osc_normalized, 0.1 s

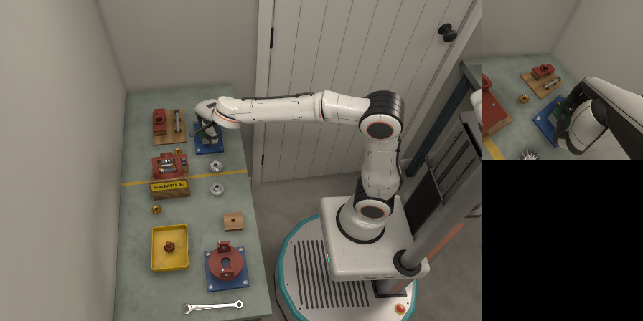R 589 -279 73, 3 -5 -100, 41 -91 6, 9, tips 24 45 155, 25 89 155, 9 62 105, -14 57 92, -31 57 81. Base. Camera 503 617 1147, -2 -59 -81, -100 4 0

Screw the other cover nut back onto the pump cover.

[0.000, 0.024, 0.064, 0.000, 0.000, 0.000, 0.83, 0.000, 0.000, 0.000, 0.000, 0.000, 0.000, 0.000, 0.000, 0.000, 0.000, 0.000, 0.000, 0.000, 0.000, 0.000, 0.000, 0.000, 0.000]
